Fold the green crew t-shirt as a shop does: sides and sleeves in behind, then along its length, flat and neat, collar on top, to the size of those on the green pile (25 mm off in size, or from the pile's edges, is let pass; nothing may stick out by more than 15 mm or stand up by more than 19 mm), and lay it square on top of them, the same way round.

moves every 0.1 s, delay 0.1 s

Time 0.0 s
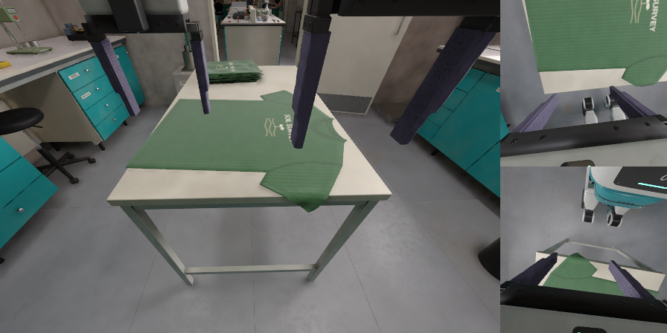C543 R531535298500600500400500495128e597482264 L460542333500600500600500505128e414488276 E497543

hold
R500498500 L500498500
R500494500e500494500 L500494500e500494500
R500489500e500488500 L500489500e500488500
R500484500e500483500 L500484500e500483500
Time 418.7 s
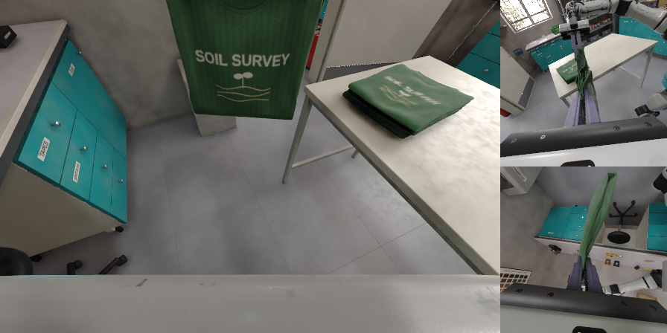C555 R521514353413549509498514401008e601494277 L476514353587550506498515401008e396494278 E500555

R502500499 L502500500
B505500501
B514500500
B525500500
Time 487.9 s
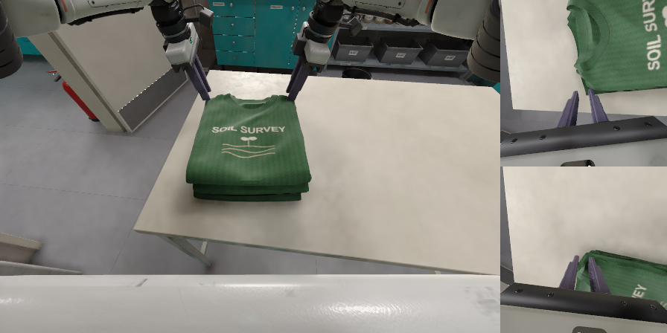C555 R532587379483598513499513401025e569515300 L465587381517597515499515401024e427514301 E500555

R500493502501500500500 L500493503501500500500
R500491502 L500491501
R500490500 L500490500
R499491499 L500491500
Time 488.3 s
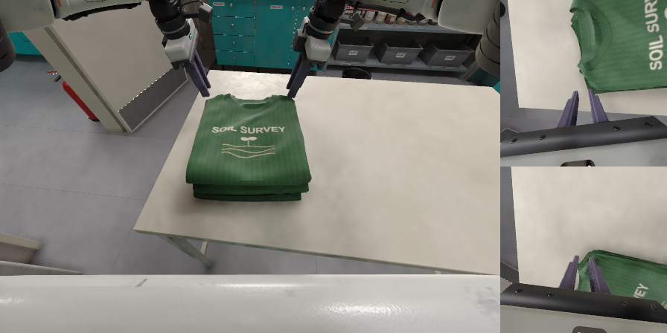C555 R532583381484597516499516401025e569513299 L465583382517597517499517402024e427512301 E500555

R500492499 L501493499
R500494499 L500494499
R500496499 L500496499
L500498499
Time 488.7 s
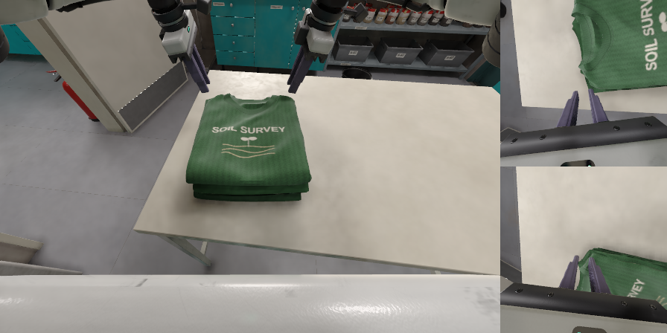C555 R532580380484597516499516401025e569512299 L465580382517597517499517402024e427511300 E500555

hold
hold
hold
R498500499499500501497 L502500500498500500497
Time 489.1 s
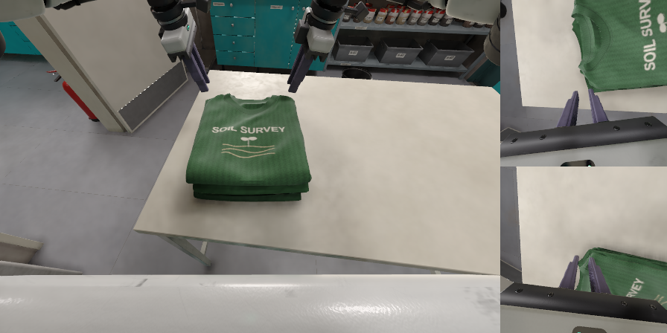C555 R532580380484597516499516401025e569511299 L465580382517597517499517402024e427511300 E500555

R495499499498500502500 L506499499497500499500
R491499499 L511499498498500499500
R488500498499500501500 L513499497499500499487
R485499497500500502487 L517499496499500498500
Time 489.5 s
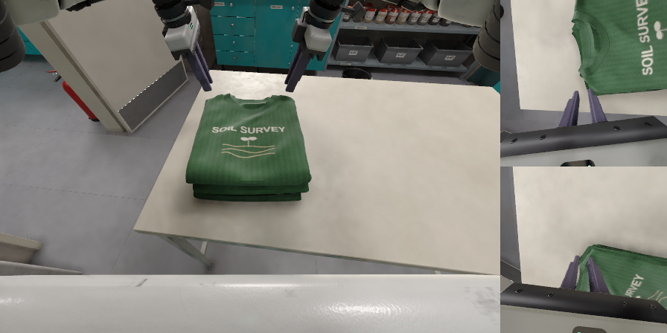C555 R528579379481597514499514401022e566513300 L469579381519597514499514401007e431512301 E500555

R484500497500500502486 L519500496499500498500
R483500496500500502500 L520500495500501498500
R482500496500500503495 L520500495500501498493
R482500496499499503500 L520500495500500497500
